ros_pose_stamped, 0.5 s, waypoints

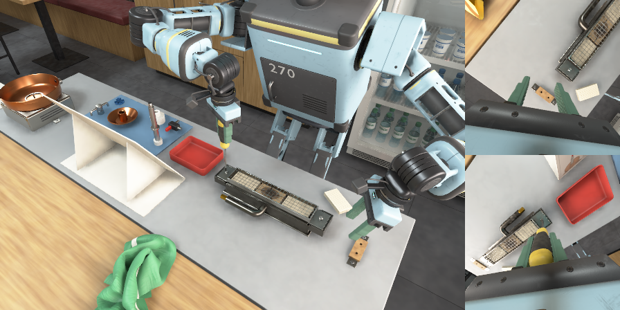R 405 -71 201, -1 1 -100, -42 -91 0, 29. L 458 344 152, 16 -34 -93, -90 -44 1, 51. Base. Camera 1006 387 802, -60 -43 -67, -57 82 -1
right_pose: {position: {x: 0.4049, y: -0.0711, z: 0.2006}, orientation: {x: -0.976, y: 0.216, z: 0.005, w: 0.002}}
right_gripper: {position: 0.0290}
left_pose: {position: {x: 0.4581, y: 0.3444, z: 0.1525}, orientation: {x: 0.834, y: -0.518, z: 0.161, w: 0.104}}
left_gripper: {position: 0.0505}
base: {forward: 0.0000, left: 0.0000, turn_left: 0.000}

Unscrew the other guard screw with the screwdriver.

right_pose: {position: {x: 0.4053, y: -0.0710, z: 0.2013}, orientation: {x: -0.687, y: 0.726, z: 0.006, w: 0.001}}
right_gripper: {position: 0.0003}
left_pose: {position: {x: 0.4579, y: 0.3445, z: 0.1525}, orientation: {x: 0.834, y: -0.518, z: 0.161, w: 0.104}}
